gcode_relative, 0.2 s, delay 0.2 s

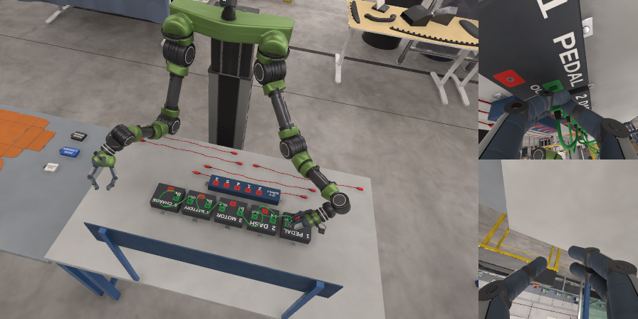R 710 -358 163, 68 11 -72, -43 86 -28, 27, tips 0 -23 146, 12 21 147, -12 21 146. L 622 468 79, -7 -60 -80, 91 -37 19, 0, tips 0 10 144, 12 5 141, -12 -14 147. Base. Camera 1242 273 1203, -63 -8 -78, -22 97 8

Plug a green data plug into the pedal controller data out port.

T1 G91 G1 X0.0 Y0.0 Z0.0 A0.0 B0.0 C0.0 S26.9
T2 G91 G1 X0.3 Y-1.3 Z-3.8 A-0.2 B0.2 C0.0 S0.0
